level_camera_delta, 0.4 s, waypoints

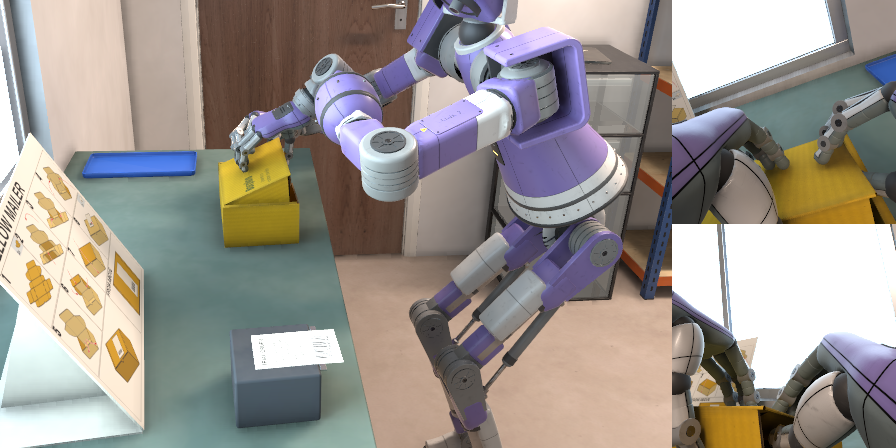R -156 545 1459, -18 45 -87, -77 -62 -16, 10, tips 11 33 125, 20 54 124, 5 61 125, -12 67 121. L -129 546 1414, -18 97 15, 93 12 35, 70, tips 14 -4 124, 21 -84 126, 5 -94 125, -12 -94 121. Base. Camera 1480, 1 44 90, 100 -2 0

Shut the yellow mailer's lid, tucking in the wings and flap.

R485496554500500499520t503491499i500511501m500508500r500508500 L500502500501500499487t501499500i500499500m499505500r500502500 B500500500
